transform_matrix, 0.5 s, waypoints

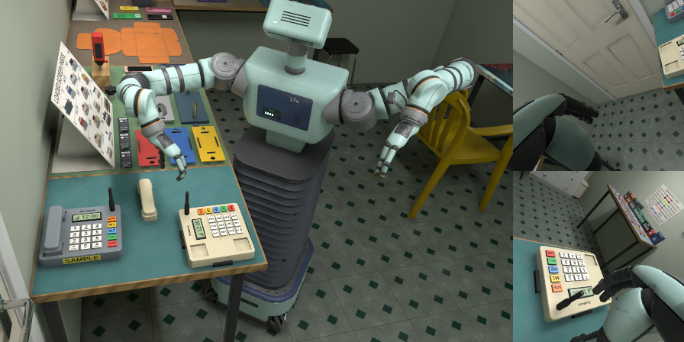R 520 -176 168, 0 0 -100, 24 97 0, 55, tips 12 6 104, 20 74 105, 5 73 105. L 378 360 313, 0 0 -100, -98 19 0, 81, tips 13 10 103, 18 -89 104, 3 -90 105. Base. Camera 1342 328 933, -75 -24 -61, -38 92 11
right matrix: -0.971 0.238 0.003 0.520 0.238 0.971 0.002 -0.176 -0.002 0.002 -1.000 0.168; gripper: 0.055; thumb: 0.012 0.006 0.104; index: 0.020 0.074 0.105; middle: 0.005 0.073 0.105
left matrix: -0.195 -0.981 0.004 0.378 -0.981 0.195 0.002 0.360 -0.002 -0.003 -1.000 0.313; gripper: 0.081; thumb: 0.013 0.010 0.103; index: 0.018 -0.089 0.104; middle: 0.003 -0.090 0.105
base: 0.000 0.000 0.000

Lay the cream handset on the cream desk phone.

right matrix: -0.915 -0.403 0.004 0.515 -0.403 0.915 -0.003 -0.251 -0.003 -0.004 -1.000 0.149; gripper: 0.058; thumb: 0.013 0.005 0.104; index: 0.020 0.075 0.105; middle: 0.005 0.074 0.105
left matrix: -0.195 -0.981 0.003 0.378 -0.981 0.195 0.002 0.360 -0.002 -0.002 -1.000 0.313
